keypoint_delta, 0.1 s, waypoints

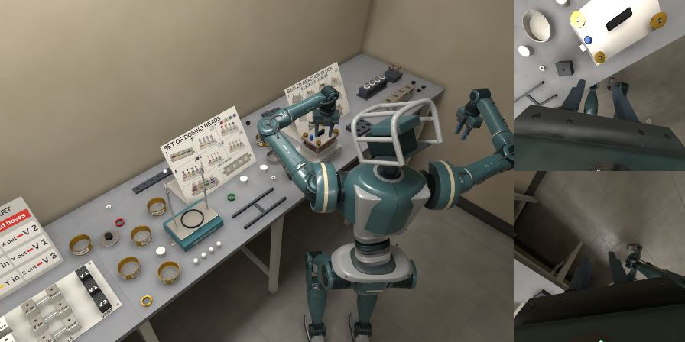R 943 1072 1316, 0 100 0, 23 0 -97, 33. L 302 1051 1288, 0 100 -1, 100 0 -3, 50. Base. Camera 2094, 0 71 71, 100 0 0

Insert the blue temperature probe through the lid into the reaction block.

R500500500500500500500500500 L529468444500499499500499499 B501500500
